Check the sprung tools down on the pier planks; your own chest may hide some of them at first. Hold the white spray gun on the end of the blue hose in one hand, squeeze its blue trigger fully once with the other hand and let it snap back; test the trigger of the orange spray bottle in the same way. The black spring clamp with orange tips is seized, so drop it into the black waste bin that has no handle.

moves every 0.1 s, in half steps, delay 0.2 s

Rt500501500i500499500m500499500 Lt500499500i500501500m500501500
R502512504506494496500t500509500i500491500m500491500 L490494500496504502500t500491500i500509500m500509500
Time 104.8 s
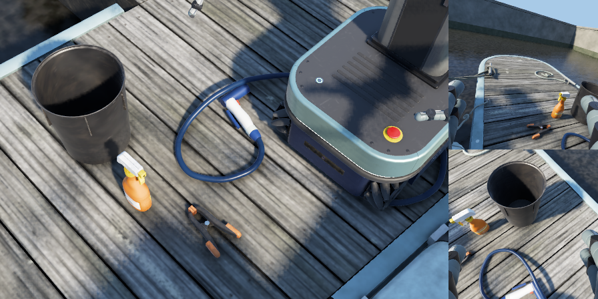C559 R481725493441580487482502598126t500425646i512574647m488574647e540660574 L603724383407514467465484592126t500575645i512426647m488426647e704661436

R506532510516482492500t500512500i500488500m500488500 L476486501490510506500t500488500i500512500m500512500
R512552516526468485500t500511500i500489500m500489500 L458480503482516511500t500489500i500511500m500511500
R519568517531458479500t500508499i500490499m500490499 L444474506478522515500t500492500i500511500m500511500
R524574515531452477500t500507500i500489500m500489500 L434472510474528515500t500493500i500511500m500511500
R530574511527448475500t500506500i500489500m500489500 L428474516472534513500t500494500i500511500m500511500
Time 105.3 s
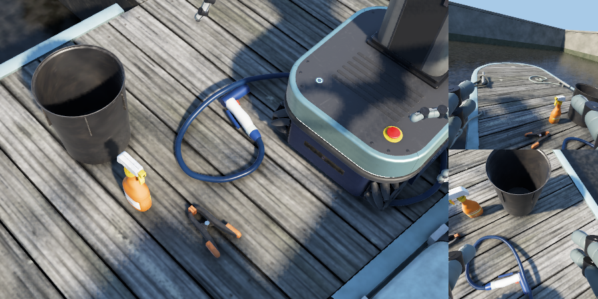C559 R484736496452587490461489592104t500438646i512560647m488560647e542663572 L595720384403504476476493597105t500562646i512440647m488440647e700667436

R534570507521446473500t500506500i500488500m500488500 L429482522472536509500t500494500i500511500m500511500
R536570503517444473500t500507500i500489500m500489500 L429488526472538507500t500494500i500504500m500504500
R538564497511442476500t500508500i500489500m500489500 L433496526472540503500t500493500i500504500m500504500
R544560493505442476500t500508500i500488500m500488500 L435504526472540499500t500492500i500504500m500504500
R546556487499440478500t500509500i500495500m500495500 L439512524474540493500t500499500i500503500m500503500
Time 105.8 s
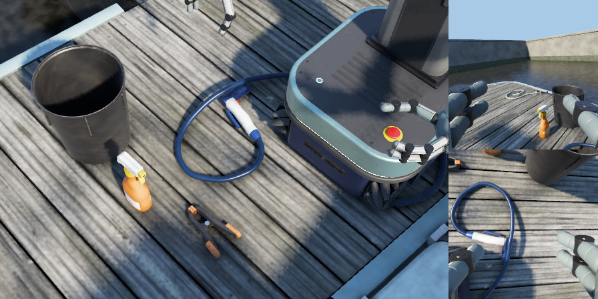C559 R495757498481598489417489554075t500450646i512541647m488541647e548672565 L574715391401494514512520597082t500551646i512452647m488452647e686680431

R545554481493440478500t500509500i500495500m500495500 L443520520476540487500t500488499i500513499m500513499
R547550477489440480500t500509500i500497500m500497500 L444526514475538483500t500498500i500501500m500501500
R547546473484442484500t500505500i500499500m500499500 L448530508475536479500t500497500
R547540469480444489500t500508499i500491499m500491499 L454532499475534475500
R547534463476444491500t500504500i500499500m500499500 L458534491475530471500i500498500m500498500
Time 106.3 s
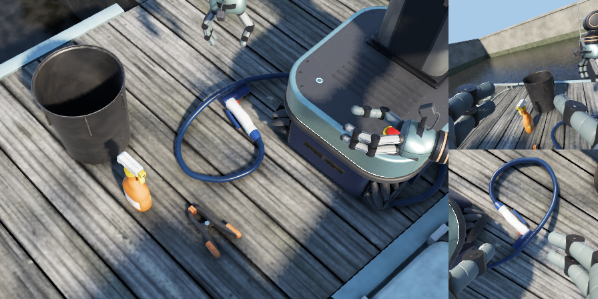C559 R508771491507597477400508503057t500461646i512535647m488535647e552679558 L559722396412514546548536580071t500545646i512457647m488457647e667690423

R547530459472446493500t500510499i500492499m500492499 L463532483479524469500
R543526457468450497500t500501500i500503500m500503500 L471526479481518471500
R539522461470458499500t500499500 L479520479483514474500
R527512471478470501500 L485512482487510480500
R518506483486482502500 L492506488494504488500
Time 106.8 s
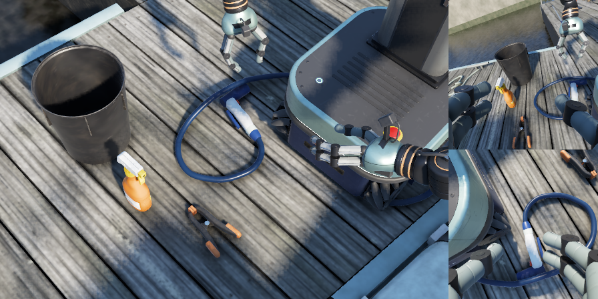C559 R520778480525588460409507459050t500466645i512533646m488533646e555684549 L551730391430543556570533563072t500545646i512456647m488456647e649694415

hold
hold
R500498500 L502498500498500500500
hold
hold
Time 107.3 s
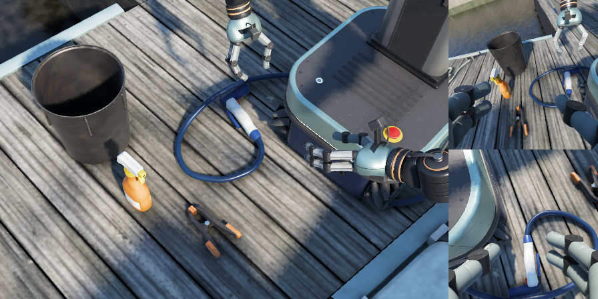C559 R521779479526587458411504454052t500465645i512534646m488534646e556685548 L551731390432547556572532562072t500545646i512456647m488456647e646694413

L500498502
hold
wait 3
R500504502e498506500 L502504500e500506498
R500514502e498516500 L502514500e500516498
R500524500e500528500 L500526500e500528498
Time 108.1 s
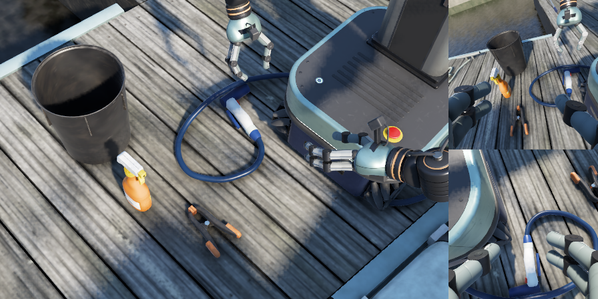C559 R521779479526587458411504454052t500465645i512534646m488534646e556686548 L550732390432547556572532562072t500545646i512456647m488456647e646694413

R502534500e500536500 L500534500e498538498
R502542500e500542498 L500542500e498542500
R502552500e500546492 L502550500e498542500
R500548500e498544494 L500548500e498542500
R500542500e498542498 L500542500e498542500
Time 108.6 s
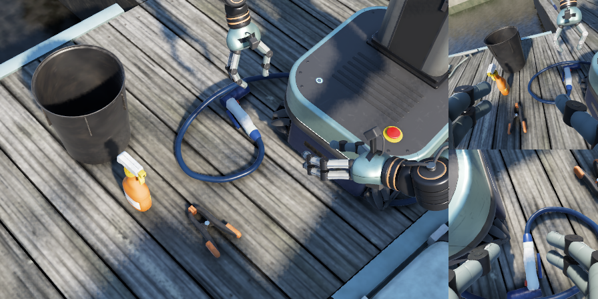C559 R521790479526587458411504454052t500465645i512534646m488534646e556695547 L551742390432547556572532562072t500545646i512456647m488456647e646703413

R500536500e498540502 L500538500e500540500
R500540500e500542500 L502540502e500542500
R500542502e500542500 L502540500e500542500
R502540500e500542500 L502538500e500542500
R502540500e500542500 L500540500e500542500
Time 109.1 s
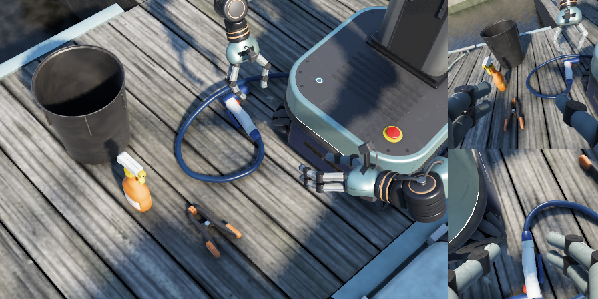C559 R521803479526587458411504454052t500465645i512534646m488534646e556707547 L551755390432547556572532562072t500545646i512456647m488456647e646715413

R500538500e500540502 L500538502e500542500
R500538500e498540500 L500538500e500542500
R500540500e498542500 L502540500e500540500
R500538500e500540500 L502538500e500540500
R500538500e500540500 L500538500e500542500
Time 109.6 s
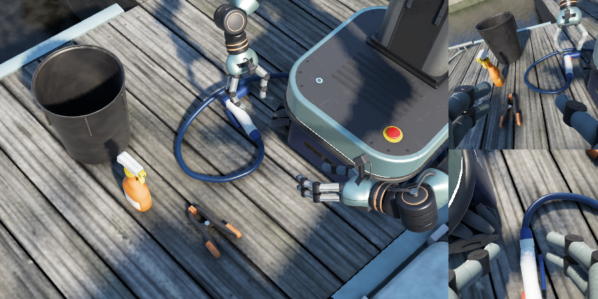C559 R521812479526587458411504454052t500465645i512534646m488534646e556718547 L550765390432547556572532562072t500545646i512456647m488456647e646726413

R500538502e500540502 L500538500e500542500
R500540502e500542500 L500540500e500542500
R500538500e500542500 L500540502e500542500
R500538500e500542500 L500538502e500542500
R502540500e500542500 L502540500e500542500
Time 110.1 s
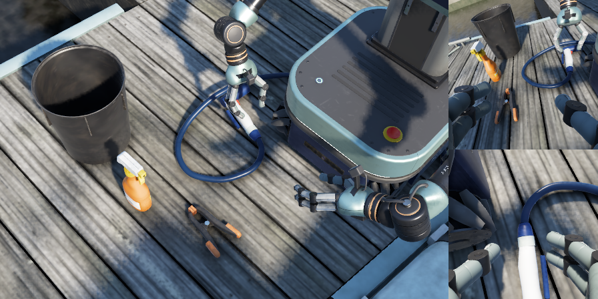C559 R521823479526587458411504454052t500465645i512534646m488534646e556729547 L550776390432547556572532562072t500545646i512456647m488456647e646737413

R502538500e500542500 L502538500e500542498
R500530500e500538506 L500530500e502542498
R500518500e498528506 L500518500e502532500
R500508500
hold
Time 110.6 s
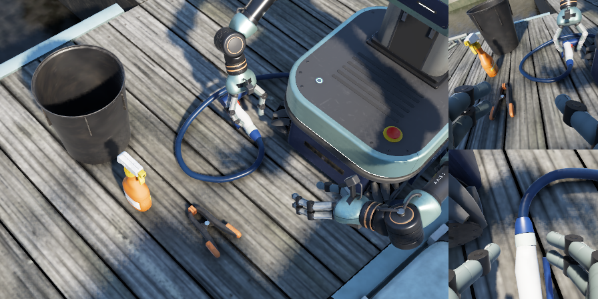C559 R521832479526587458411504454052t500465645i512534646m488534646e556739548 L550785390432547556572531562072t500545646i512456647m488456647e646748413

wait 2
R500500500
Rt500502500i500498500m500498500 L500500500
R496512492500496500500t500506499i500496499m500496499
R493528482500492500500t500502500i500499500m500499500
R497538480500492500500t500509498i500493499m500493499
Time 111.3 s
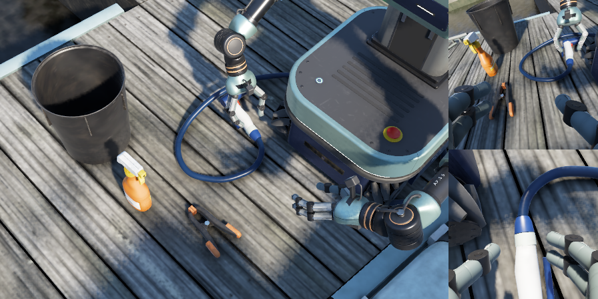C559 R521833479526587458411504454051t500466645i512533646m488533646e556740546 L551785390432547556572532562072t500545646i512456647m488456647e646748413

R504540484500494500500t500500501i500499501m500499501
R510536492500496500500
R512528498
R510518500t500498500
R502506498
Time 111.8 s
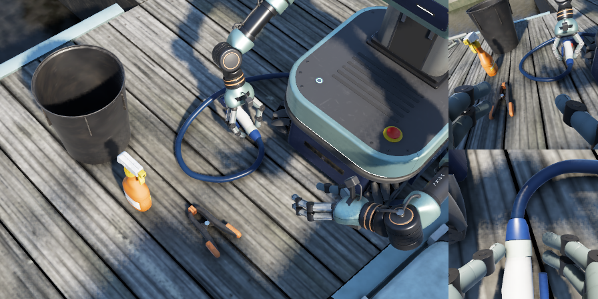C559 R522843475529587459414505449044t500470646i512530647m488530647e555744537 L550785390432547556572532562072t500545646i512456647m488456647e646748413

hold
Rt500503500i500497500m500498501
Rt500505500i500494500m500496501
Rt500505500
Rt500505500i500494500m500496501
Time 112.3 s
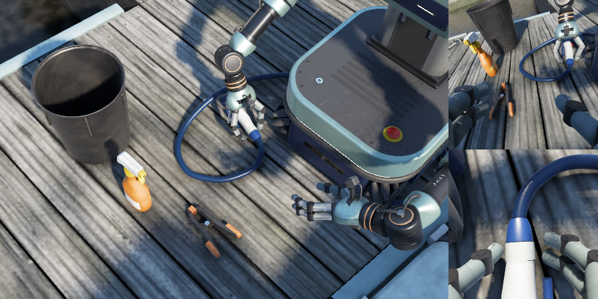C559 R522844475528587459414503449041t500471646i512528647m488528646e555744537 L550785390432547556572532562072t500545646i512456647m488456647e646748413

Rt500499500i500494500m500495500
Ri500494500
Rt500498500i500494500m500495500
Ri500494500
Ri500494500m500495500
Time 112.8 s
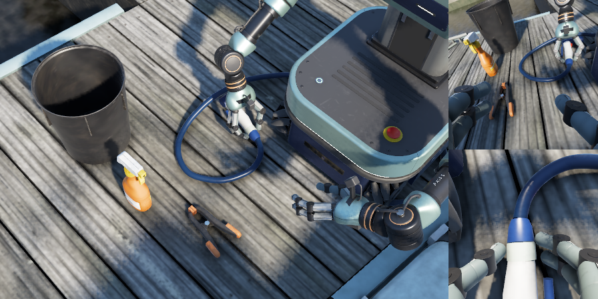C559 R521844474527587459414503449035t500471646i512520647m488527646e555744537 L551785390432547556572532562072t500545646i512456647m488456647e646748413

Ri500499499
Rt500511497i500492497m500492498
Rt500524492i500483493m500483495
Rt500534485i500474488m500474491
Rt500531486i500473487m500482494
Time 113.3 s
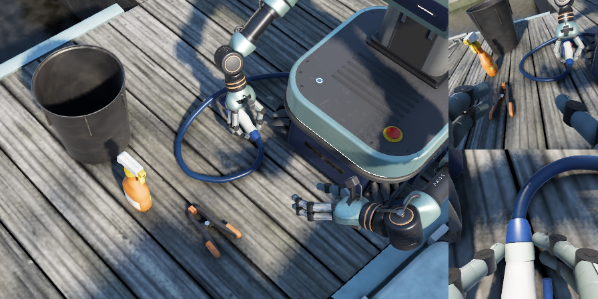C559 R522844475528587459414504449027t500475645i512518647m488519645e555744536 L551785390432547556572532562072t500545646i512456647m488456647e646748413

Rt500531486i500471487
Rt500532485i500470486m500482494
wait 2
R491498482
R481494457
R484486434
R502478430t500529487i500472487m500485494
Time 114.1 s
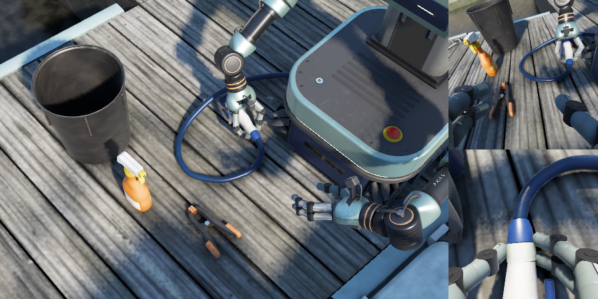C559 R521844472529587459414504449026t500476645i512518647m488519645e554745533 L551785390432547556572532562072t500545646i512456647m488456647e646748413

R514458444t500532485i500469486m500482493
R517436457
R511426462498508496500
R501422454494518492500
R486424440490530484500
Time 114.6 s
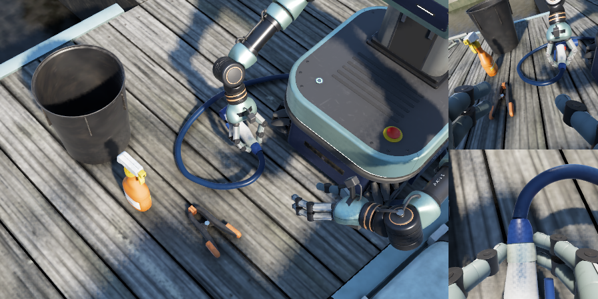C559 R523832456529586458413505451026t500476645i512518647m488519646e558746529 L550785390432547556572532562072t500545646i512456647m488456647e646748413

R474426427487542476500
R468428423485548470500
R468426425483548466500
R474424431485548460500
R482426439489546454500
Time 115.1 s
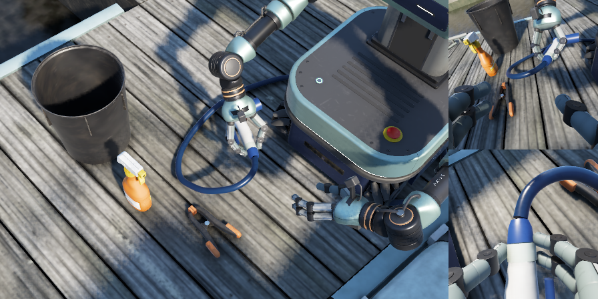C559 R517814439528576441404520481026t500476645i512518647m488519646e556747526 L550785390432547556572532562072t500545646i512456647m488456647e646748413

R496436450492546448500
R507448464498542444500
R519460475504538440500
R528472485508534440500
R536484495510532438500
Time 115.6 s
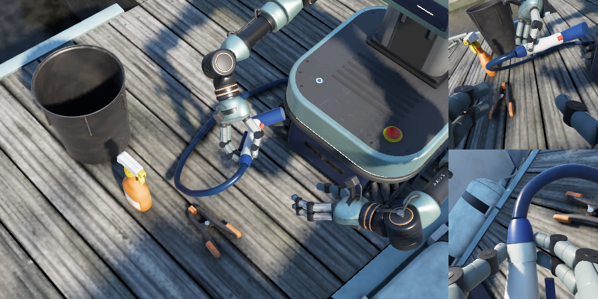C559 R516797425530558424423561517026t500476645i512518647m488520646e554747523 L550785390432547556572532562072t500545646i512456647m488456647e646748413

R540492501514530436500
R542494505518528435500
R542494505520526435500
R536498499520524437500t500530485i500468484
R528504493522526437500
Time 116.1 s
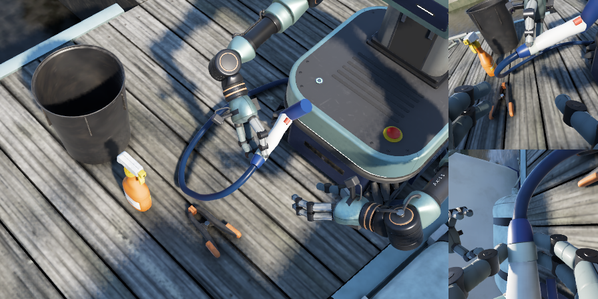C559 R526794424539548422476587542026t500477644i512519647m488520646e559747524 L551785390432547556572532562072t500545646i512456647m488456647e646748413

R522510483524526437500
R515516472526526435500
R509522458528526437500
R506528448530526437500
R506530436530524439500
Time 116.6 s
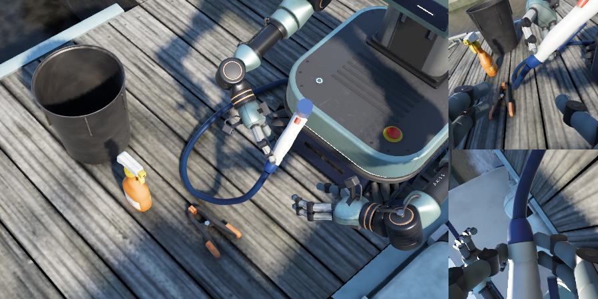C559 R532797420546541421536573558026t500477644i512519647m488520646e559748516 L551785390432547556572532562072t500545646i512456647m488456647e646748413

R506528426530520441500
R508522426528516449500
R508516440523512459500
R507508466515508476500
R504500488
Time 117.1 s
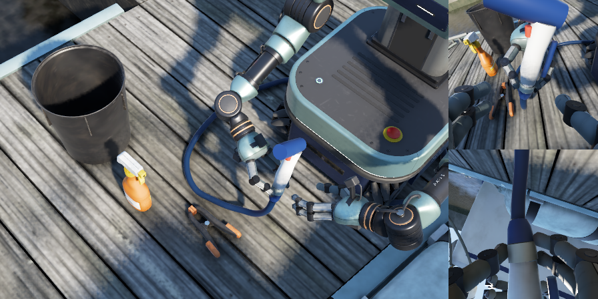C559 R534805400552536423575525562026t500476644i512518647m488520646e552748497 L550785390432547556572532562072t500545646i512456647m488456647e646748413

hold
hold
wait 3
L500496502
hold
hold
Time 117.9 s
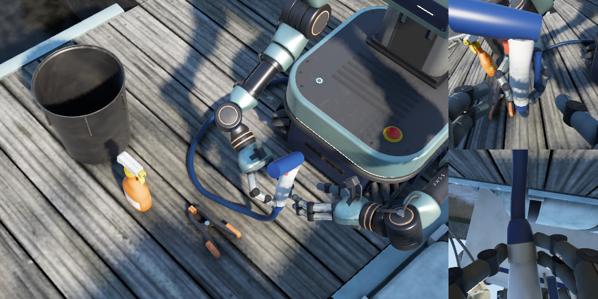C559 R535805399552537423576521562026t500476644i512518647m488520646e552747495 L551785390432547556572532562072t500545646i512456647m488456647e646748413

hold
L486518516498498508500
L471534533496498516500
L465536539496498514500
L463530535496498508500
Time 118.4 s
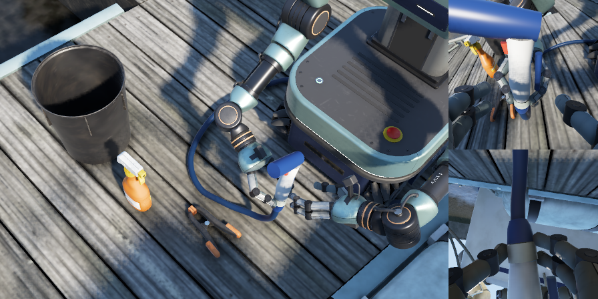C559 R535805399552537423576521562026t500476644i512518647m488520646e552747495 L547789394429544555570536562072t500545646i512456647m488456647e644748417

Rt500530487m500480492 L465524531
L469518525
L482508515
hold
L500498500
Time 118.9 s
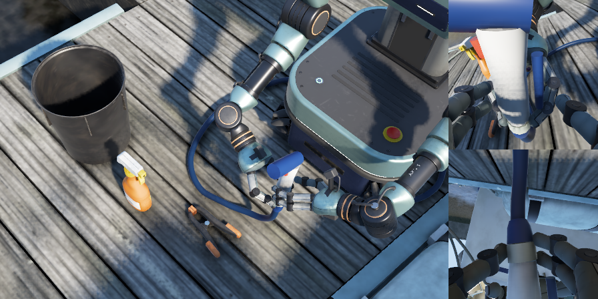C559 R535805399552537423576521562026t500475645i512517646m488519645e552747495 L539795401427542553568540562072t500545646i512456647m488456647e637749423

L500500500
hold
Lt500497500i500504500m500504500
Lt500496500i500505500m500505500
Rt500532485m500482493
Lt500496500i500505500m500505500
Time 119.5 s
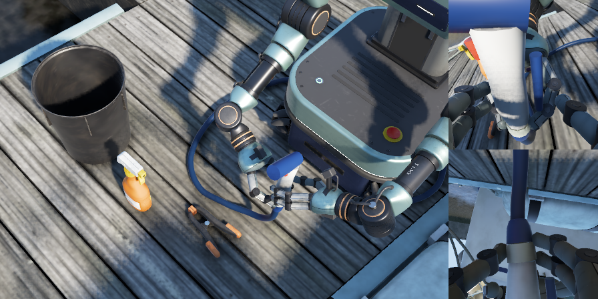C559 R535805399552537423576521562026t500475645i512517646m488519645e552747495 L539795401427542553568540562067t500543646i512459647m488459647e637749423

Lt500495500i500505500m500505500
Li500505500m500505500
Lt500495500i500505500m500505500
Lt500495500i500500499m500505500
Lt500494500m500505500
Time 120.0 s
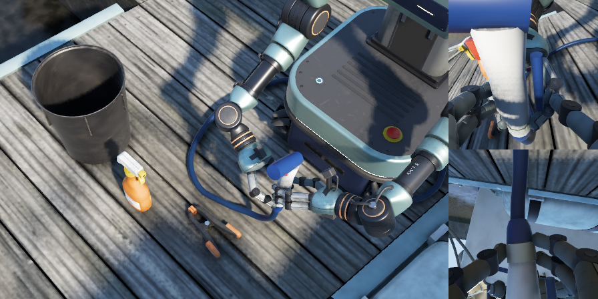C559 R535805399552537423576521562026t500475645i512517646m488519645e552747495 L539795401427542553568540562054t500537646i512464647m488466647e637749423

Lt500499500i500501500m500501500
Lt500491498i500508500m500507499
Lt500480494i500517497m500516496
Lt500468488i500526493m500525492
Lt500469487i500527492m500526491
Lt500470488i500529492m500529491
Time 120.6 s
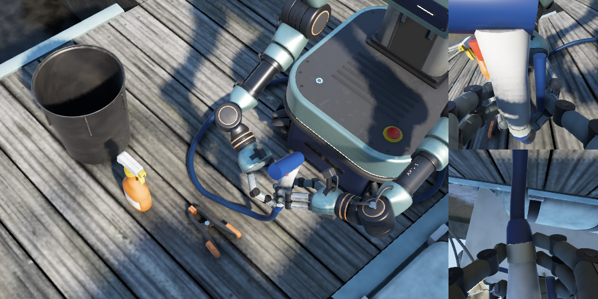C559 R535805399553537423576521562026t500476645i512518646m488520646e552747495 L539795401427542553568540562036t500524643i512470646m488472646e637749423

Li500528492m500528491
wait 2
Lt500479492i500520494m500520494
Lt500493498i500507499m500507499
Lt500501500i500499500m500499500
Lt500502500i500498500m500498500
Lt500500499i500500499m500499499
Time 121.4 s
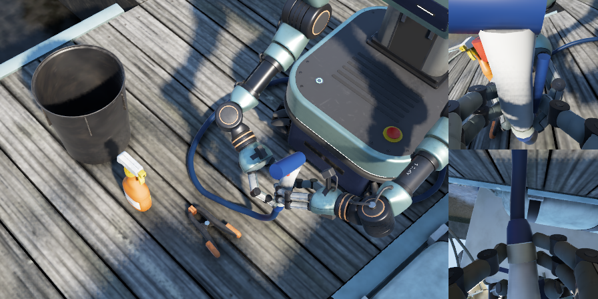C559 R535805399552537423576521562026t500476645i512517646m488520646e552747496 L539795401426542553568540562041t500528645i512468647m488470647e637749423

Lt500499499i500500499m500500499
Lt500508500i500494500m500494500
Lt500511501i500493500m500492500
R500498500500502496500 Lt500512501i500493500m500492500
Lt500507501i500499500m500497500
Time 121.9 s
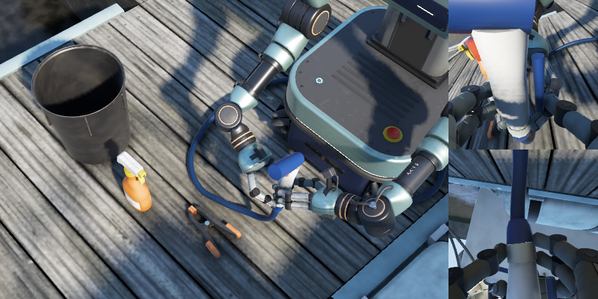C559 R535805399552537423576521562026t500475645i512517646m488519646e552747495 L539795401427542553568539562060t500538645i512460646m488462646e637749423

Lt500501500
Lt500498500i500502500m500501500
Li500502500
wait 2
L518488487t500504500i500496500m500496500
L535476475t500505500i500495500
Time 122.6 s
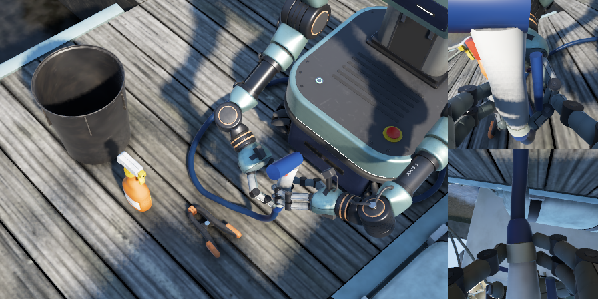C559 R535805399552536423576521561026t500475645i512517646m488519646e552747495 L539795401427542553568540562063t500540645i512461646m488460646e637749423

L555466460
R502496504500500500500 L565462452
R509490518494490512500 L569460450
R513482534489480528500 L563462454
R515476546485474542500 L549470465
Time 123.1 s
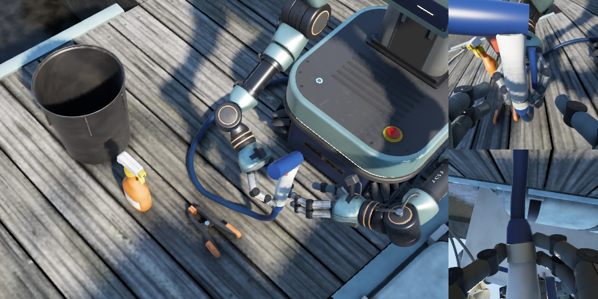C559 R536804401554538425571528565026t500475645i512517646m488519646e553748496 L555786389427542553568540562072t500545645i512456646m488457646e651747415

R516472550482468551500 L533478475
R509472546480464553500 L518488489
R503474536478462553500
R497474526478462553500 L500498500
R492474516478464551500
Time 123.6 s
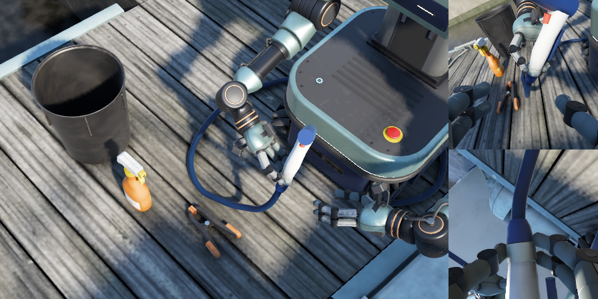C559 R538798412555550433530563572026t500476645i512518646m488519645e560749505 L561782385427542553568539562072t500545645i512456646m488457646e660745409

R486476508476462551500
R482478503475462549500
R478476499476460551500
R476474499478460551500
R474474499478458551500
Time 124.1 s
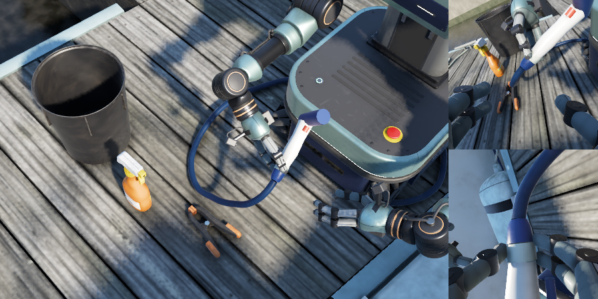C559 R533792414550563440465578553026t500476645i512518646m488519645e561748505 L561782385427542553568540562072t500545645i512456646m488457646e660745409

R474476499480456551500
R474480503480456551500
R474486507480456551500
R476504515482454551500
R483524523483454549500
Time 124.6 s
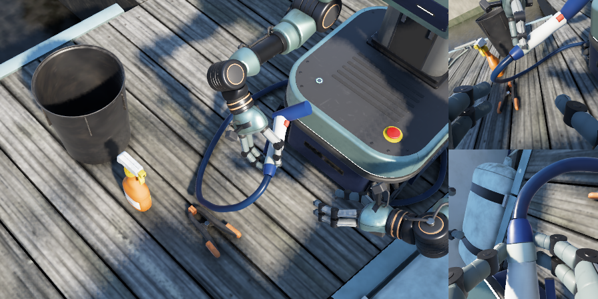C559 R527788415542572445422559519026t500476645i512518646m488519646e560748502 L561782385427542553568540562072t500545645i512456646m488457646e659745409

R491552536485454544500
R497574548489456542500
R506588558493464534500
R514586560495472526500
R518588565499476522500
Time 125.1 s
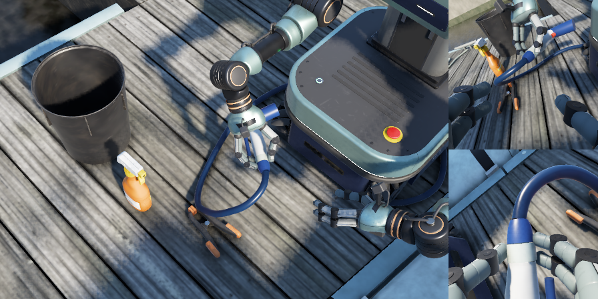C559 R525806427532581451406523476026t500476645i512518646m488519646e562749509 L561782385427542553568540562072t500545645i512456646m488457646e660745409

R520584567501480520500
R520580571501480518500
R520574571500480516500
R520558561502484512500
R515540548502490510500
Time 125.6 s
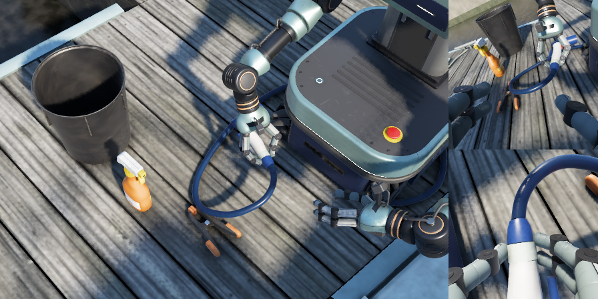C559 R530828445528585456410508457026t500476644i512518647m488520646e566747521 L561782385427542553568540562072t500545645i512456646m488457646e659745409

R507518524502496506500
R502504508502498504500
hold
hold
hold
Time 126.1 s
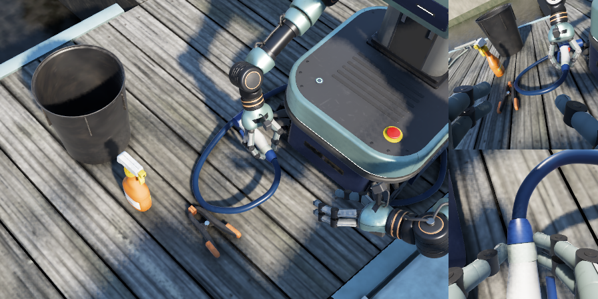C559 R532832450526587458412505453026t500476644i512518647m488520646e567747524 L561782385427542553568540562072t500545645i512456646m488457646e659745409

R494512486
R485528472
R475538467
R469540473
R470534493500502502500
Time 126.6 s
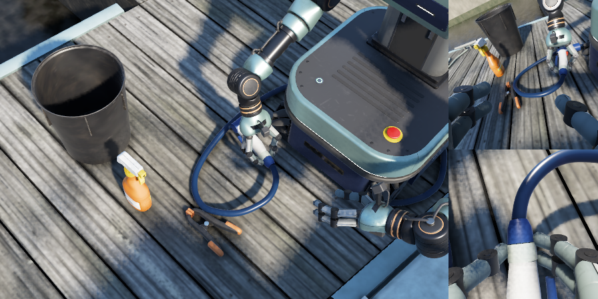C559 R528839444527587458412505453026t500476644i512518647m488520646e563748518 L561782385427542553568540562072t500545645i512456646m488457646e659745409

R474524515
R481514537
R487502546
R492498554t500530487i500468484m500480492
R492498552
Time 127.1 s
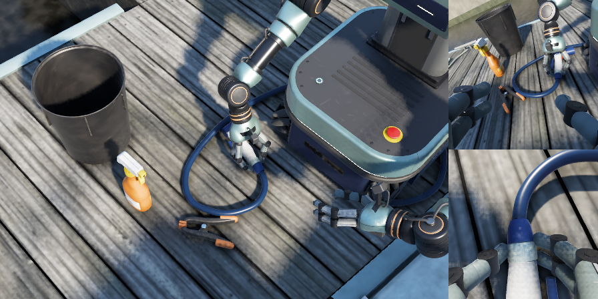C559 R523844450526587458411504454026t500476644i512518647m488520646e556748518 L561782385427542553568540562072t500545645i512456646m488457646e659745409

R490500552
R488498550
R486500552
R486500550
R497500548
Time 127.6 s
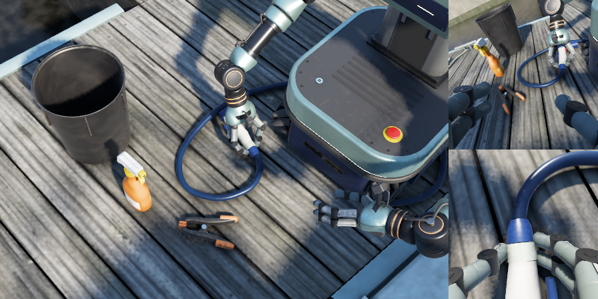C559 R520844463526587458411504454026t500476645i512518647m488520646e555746528 L561782385427542553568540562072t500545645i512456646m488457646e659745409

R511500544
R519500539
R519500535
R515500524
hold
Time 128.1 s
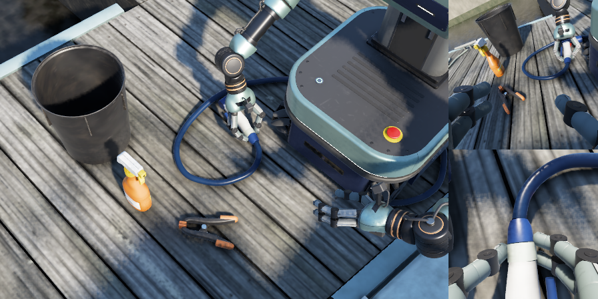C559 R522844474525587458411504454026t500476645i512518647m488520646e556744537 L561782385427542553568540562072t500545645i512456646m488457646e659745409

hold
hold
R502502500500500498500t500516495i500483494m500490497
Rt500499500i500499500m500499500
Rt500499500i500501500m500502500
Rt500498500i500503500m500503500
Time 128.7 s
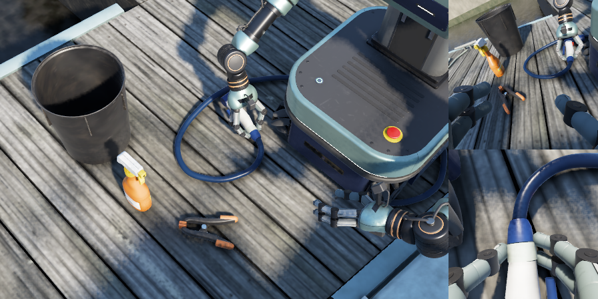C559 R522844475526587458411504454027t500475645i512519647m488520646e556744538 L561782385427542553568540562072t500545645i512456646m488457646e659745409

Rt500498499i500504499m500504500
R500500500t500495500i500510500m500509501
Rt500494500m500510501
Rt500497501i500507500m500512502
Rt500500501i500503500m500512502
